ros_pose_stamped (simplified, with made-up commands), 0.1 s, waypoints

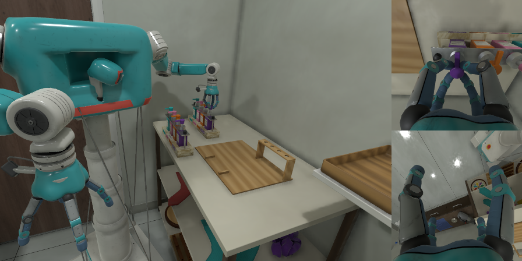R 485 -202 215, 0 0 -100, 0 100 0, 126, tips 0 -73 123, 72 0 123, 0 72 123, -72 0 123. L 24 638 180, 0 0 -100, -89 -45 0, 18, tips 0 16 122, 16 0 123, 0 -16 123, -16 0 122. Base. Camera 867 -232 542, -68 62 -40, 66 75 4
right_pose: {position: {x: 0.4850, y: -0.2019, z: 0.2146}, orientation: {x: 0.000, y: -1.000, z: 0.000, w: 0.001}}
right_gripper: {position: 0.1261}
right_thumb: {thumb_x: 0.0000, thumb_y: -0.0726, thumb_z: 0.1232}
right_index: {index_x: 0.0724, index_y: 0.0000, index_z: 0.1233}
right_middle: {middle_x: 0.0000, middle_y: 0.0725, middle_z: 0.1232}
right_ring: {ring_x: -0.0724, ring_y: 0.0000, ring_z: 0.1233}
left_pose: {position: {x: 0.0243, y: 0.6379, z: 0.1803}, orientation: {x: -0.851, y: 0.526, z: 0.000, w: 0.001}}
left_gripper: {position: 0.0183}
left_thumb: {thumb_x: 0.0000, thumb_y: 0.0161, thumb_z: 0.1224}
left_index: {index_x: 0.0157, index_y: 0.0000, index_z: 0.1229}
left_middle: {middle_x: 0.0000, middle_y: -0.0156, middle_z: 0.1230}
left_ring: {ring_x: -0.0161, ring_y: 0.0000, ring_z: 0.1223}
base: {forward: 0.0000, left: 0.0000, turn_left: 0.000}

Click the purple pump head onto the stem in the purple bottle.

right_pose: {position: {x: 0.4852, y: -0.2017, z: 0.2138}, orientation: {x: 0.000, y: -1.000, z: 0.000, w: 0.001}}
right_thumb: {thumb_x: 0.0000, thumb_y: -0.0725, thumb_z: 0.1232}
right_index: {index_x: 0.0723, index_y: 0.0000, index_z: 0.1233}
right_middle: {middle_x: 0.0000, middle_y: 0.0723, middle_z: 0.1233}
right_ring: {ring_x: -0.0723, ring_y: 0.0000, ring_z: 0.1233}
left_pose: {position: {x: 0.0237, y: 0.6374, z: 0.1707}, orientation: {x: -0.852, y: 0.524, z: -0.002, w: -0.001}}
left_gripper: {position: 0.0041}
left_thumb: {thumb_x: 0.0000, thumb_y: -0.0054, thumb_z: 0.1089}
left_index: {index_x: -0.0148, index_y: 0.0005, index_z: 0.1014}
left_middle: {middle_x: 0.0010, middle_y: 0.0159, middle_z: 0.1006}
left_ring: {ring_x: 0.0134, ring_y: 0.0005, ring_z: 0.1018}
base: {forward: 0.0001, left: 0.0001, turn_left: 0.000}
